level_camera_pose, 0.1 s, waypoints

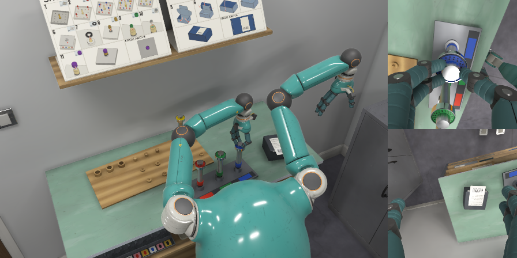R 568 970 1204, 0 100 0, -97 0 -26, 126, tips 0 -75 146, 12 74 147, -12 74 147. L 199 1183 1222, 1 100 0, 60 -1 -80, 17, tips 0 17 145, 12 -17 147, -12 -17 147. Base. Camera 1376, -1 67 74, 100 1 0
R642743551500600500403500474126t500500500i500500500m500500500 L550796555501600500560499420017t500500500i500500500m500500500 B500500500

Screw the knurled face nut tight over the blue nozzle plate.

R642743551500600500404500474126 L550796555501600500498500400003t500488495i500511496m500510497
